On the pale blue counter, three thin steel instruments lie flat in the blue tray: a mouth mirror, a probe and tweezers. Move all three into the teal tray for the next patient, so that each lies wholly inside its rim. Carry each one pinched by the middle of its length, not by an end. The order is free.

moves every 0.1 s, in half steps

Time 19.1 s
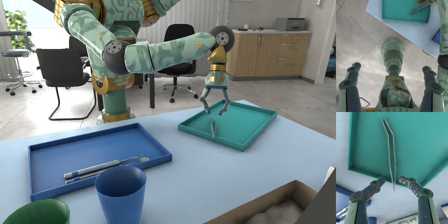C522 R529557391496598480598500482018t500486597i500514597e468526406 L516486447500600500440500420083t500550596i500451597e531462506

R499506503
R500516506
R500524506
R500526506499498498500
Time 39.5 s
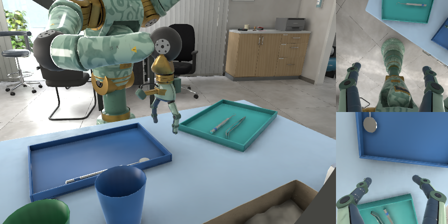C522 R495557371500600500437500578058t500465596i500534597e436519387 L516486447500600500440500420083t500550596i500451597e531462506

R415498442500514500500
R415500442500516500500
R415500442500514500500
R422502448498512501500
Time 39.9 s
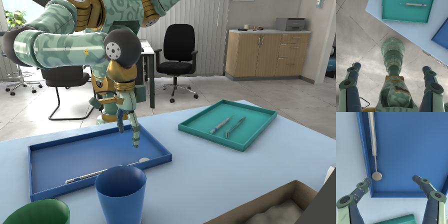C522 R477558357500600500446500584058t500465596i500534597e422517385 L516486447500600500440500420083t500550596i500451597e531462505

R432502455498512501500
R449502467500510500500
R466502480500506500500
R483500490
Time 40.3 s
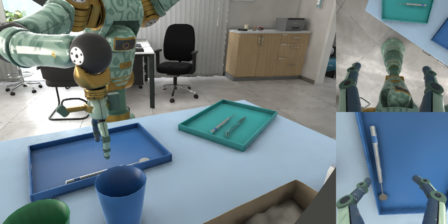C522 R467559350500600500451500587058t500465596i500534597e415515386 L516486447500600500440500420083t500550596i500451597e531462505

hold
hold
R500498504
R500500504
R500508504
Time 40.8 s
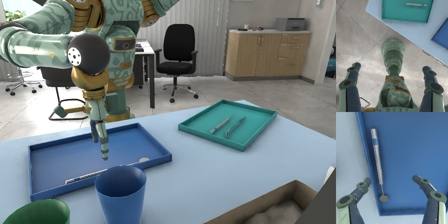C522 R467559350500600500451500587058t500465596i500534597e414515386 L516486447500600500440500420083t500550596i500451597e531462505

R500518504
R499524503
R499524503
R499520503
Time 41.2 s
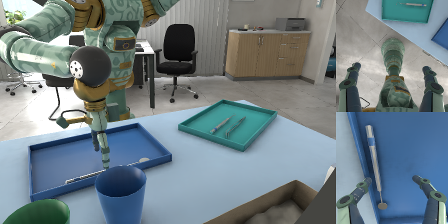C522 R467564350500600500451500587058t500465596i500534597e415517386 L516486447500600500440500420083t500550596i500451597e531462505

R499518503
R500516504
R502514504
hold
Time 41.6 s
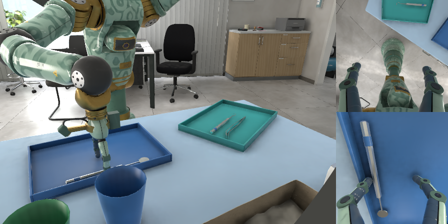C522 R467568350500600500451500587057t500466596i500534597e415518386 L516486447500600500440500420083t500550596i500451597e531462505

R499500503
Rt500506500i500494500
Rt500513500i500488500
Ri500488500
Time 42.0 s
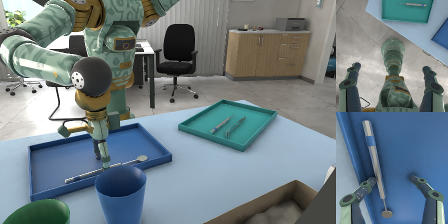C522 R467568350500600500451500587046t500472597i500529597e415518386 L516486447500600500440500420083t500550596i500451597e531462505

Rt500507500i500488500
Rt500505500i500489500
Rt500506500i500495500
Ri500496500
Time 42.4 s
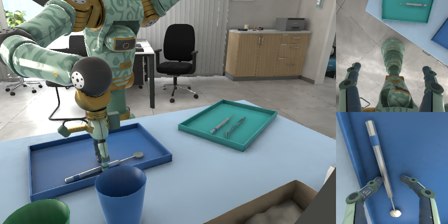C522 R467568350500600500451500587023t500482597i500517597e415518386 L516486447500600500440500420083t500550596i500451597e531462505

Rt500503499i500496499
Rt500507498i500488497
Rt500509497i500486495
Rt500506498i500492497
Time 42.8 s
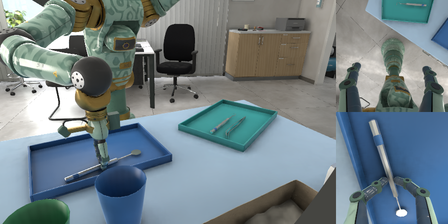C522 R467568350500600500451500587006t500489595i500506594e415518386 L516486447500600500440500420083t500550596i500451597e531462505

Rt500500501i500502502
Rt500501500i500500501
Rt500505499i500493498
Rt500507498i500490496
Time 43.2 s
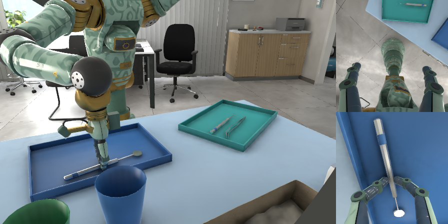C522 R467568350500600500451500587005t500490595i500506595e415518386 L516486447500600500440500420083t500550596i500451597e531462505

hold
Rt500506498
Ri500491496
Rt500506497
hold
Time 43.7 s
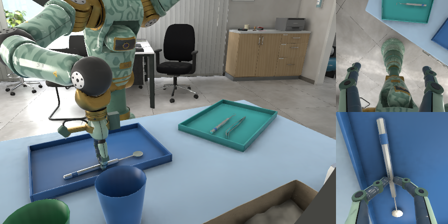C522 R467568350500600500451500587004t500491595i500506595e415518386 L516486447500600500440500420083t500550596i500451597e531462505

hold
R502498504
R502498506
hold
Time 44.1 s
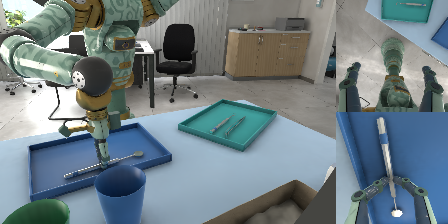C522 R468568350500600500451500587004t500491595i500506595e416518386 L516486447500600500440500420083t500550596i500451597e531462505

hold
hold
R499482503
R502466504
R512450513
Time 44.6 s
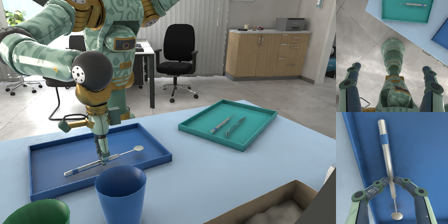C522 R468565350500600500451500587004t500491595i500506595e415517386 L516486447500600500440500420083t500550596i500451597e531462505

R524446527500496500500
R548462547500490500500e526490494
R568484565500488500500e542502496
R577496570500486500500
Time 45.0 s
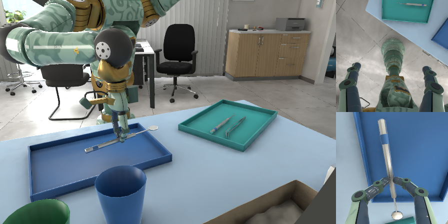C522 R478557359500600500446500584004t500491595i500506595e420516385 L516486447500600500440500420083t500550596i500451597e531462505

R577498572500486500500
R577498572500486500500
R577498572500486500500
R577498572500486500500
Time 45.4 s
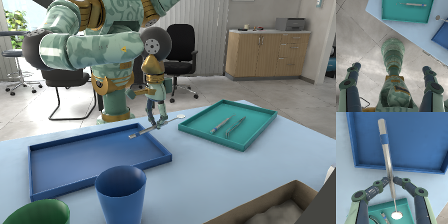C522 R495557374500600500438500578004t500491595i500506595e433519386 L516486447500600500440500420083t500550596i500451597e531462505

R575498573500486500500
R576498575500484500500
R577498572500484500500
R577500572499486498500
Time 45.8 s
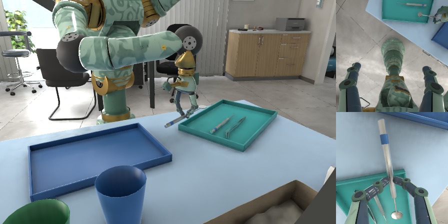C522 R512557390500600500429500570004t500491595i500506595e449521391 L516486447500600500440500420083t500550596i500451597e531462505

R575500571499486498500
R568502565500488500500
R560504555500490500500
R544504543500492500500
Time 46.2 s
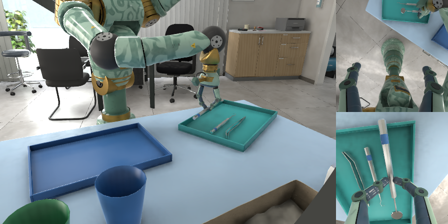C522 R527558403500600500423500564004t500491595i500506595e464521400 L516486447500600500440500420083t500550596i500451597e531462505

R527502530499494498500
R513500516499496498500
hold
hold
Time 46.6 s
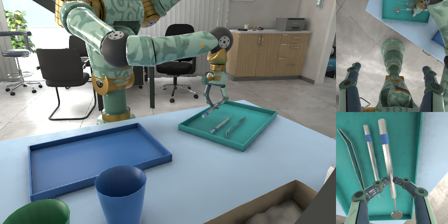C522 R532559407500600500421500561004t500491595i500506595e468521403 L516486447500600500440500420083t500550596i500451597e531462506

hold
hold
hold
R496498500
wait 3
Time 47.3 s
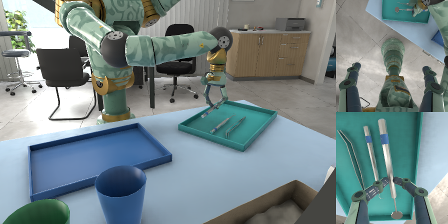C522 R531559407500600500421500561004t500491595i500506595e468521403 L516486447500600500440500420083t500550596i500451597e531462506

R496512502500504500500
R496524500500508500500
R494530500500510500500
R494532500500510500500
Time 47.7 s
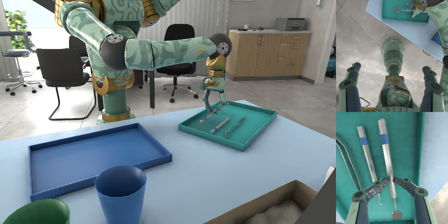C522 R531562407500600500423500564004t500491595i500506595e467523403 L516486447500600500440500420083t500550596i500451597e531462505

R496526502
R496518502t500505498i500493497
Rt500502499i500498499
Rt500499500i500501500
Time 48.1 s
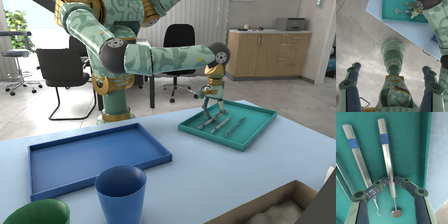C522 R531568407500600500426500567005t500491595i500507595e467525404 L516486447500600500440500420083t500550596i500451597e531462505

R498498501t500497500i500503500
Rt500497500
Ri500502500
Rt500499501i500504501
Rt500499501i500504501
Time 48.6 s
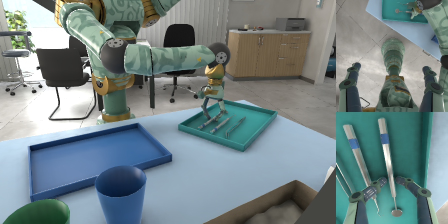C522 R531568407500600500426500567012t500487595i500510596e467525404 L516486447500600500440500420083t500550596i500451597e531462505

Rt500498501i500504501
hold
hold
R498484501
R496466502i500501500
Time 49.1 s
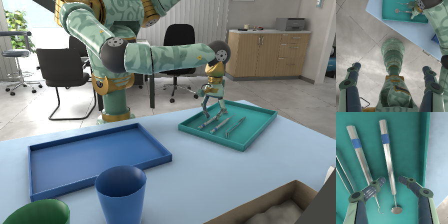C522 R531566407500600500426500567017t500485596i500514596e467524404 L516486447500600500440500420083t500550596i500451597e531462505

R493446505
R486430508
R467420514e485470474
R450420521e472460464
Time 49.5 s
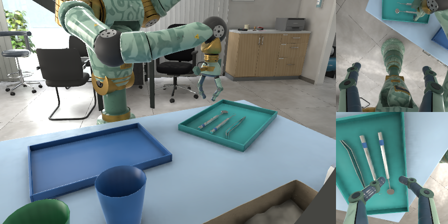C522 R527553408500600500426500567018t500485596i500515596e465519400 L517487447500600500440500420083t500550596i500451597e531462506

R441432524e467454462
R443444526e467456466
R456460520e475462476
R471472514e485466485
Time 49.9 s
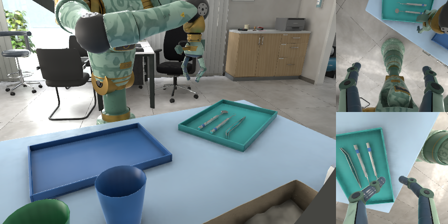C522 R516540413500600500426501567018t500485596i500515596e458510392 L516486447500600500440500420083t500550596i500451597e531462506

R483484507
hold
hold
R499500503
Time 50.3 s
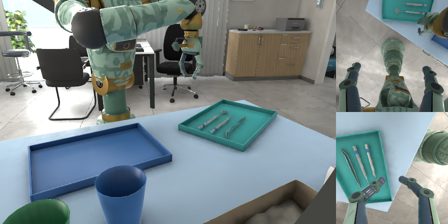C522 R514539414500600500426500567018t500485596i500515596e456508391 L516486447500600500440500420083t500550596i500451597e531462505

hold
hold
R499498503
hold
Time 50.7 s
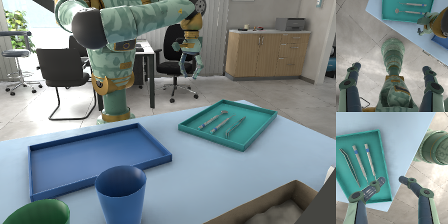C522 R515539414500600500426500567018t500485596i500515596e457508391 L516486447500600500440500420083t500550596i500451597e531462505

hold
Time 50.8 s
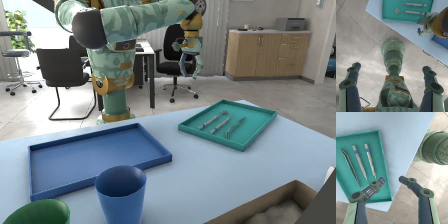C522 R515539414500600500426500567018t500485596i500515596e457508391 L516486447500600500440500420083t500550596i500451597e531462505

hold
R499500503
done
